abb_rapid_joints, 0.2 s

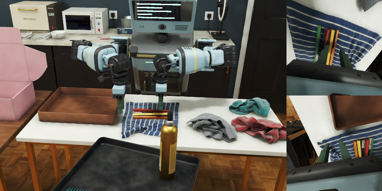R joints 143 28 -99 81 105 -91 -39, 597 -158 897, 1 1 -100, -100 -2 -1, 31. L joints 143 14 -98 93 107 -86 -10, 499 12 872, 0 0 -100, 100 4 0, 33. Torso joints 262. Base. Camera 1674 38 1477, -90 -8 -43, -9 100 1
T_ROB_R: MoveAbsJ [143.3,28.2,-98.6,80.9,104.9,-91.5,-39.1], vmax, fine, tool0;
T_ROB_R: g_MoveTo 31.0;
T_ROB_L: MoveAbsJ [143.3,14.2,-97.6,93.4,106.6,-86.2,-10.4], vmax, fine, tool0;
T_ROB_L: g_MoveTo 33.3;
Set_torso [261.8];
Set_base [0.0,0.0,0.0];

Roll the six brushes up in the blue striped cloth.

T_ROB_R: MoveAbsJ [142.1,25.6,-98.5,76.8,104.3,-91.3,-41.6], vmax, fine, tool0;
T_ROB_L: MoveAbsJ [142.2,14.8,-97.6,88.0,105.7,-87.5,-15.5], vmax, fine, tool0;
T_ROB_L: g_MoveTo 30.3;
